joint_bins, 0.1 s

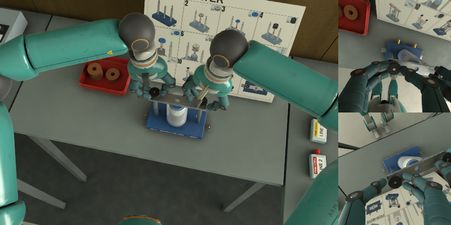R joints 125 63 -80 101 112 -86 0, 487 -103 168, 1 12 -99, 41 91 11, 34, tips 0 -26 145, 12 25 146, -12 25 146. L joints 128 48 -82 90 -67 86 -15, 497 21 167, -2 -11 -99, 11 -99 11, 20, tips 0 19 145, 12 -18 145, -12 -17 145. Torso joints 409. Base. Camera 116 -65 905, 40 5 -91, 13 -99 0

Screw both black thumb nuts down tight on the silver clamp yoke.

124 127 133 128 126 125 86 68 128 128 128 128 128 128 128 128 128 124 127 134 129 124 131 88 9 128 128 127 128 128 128 128 128 128 128 128 128 128
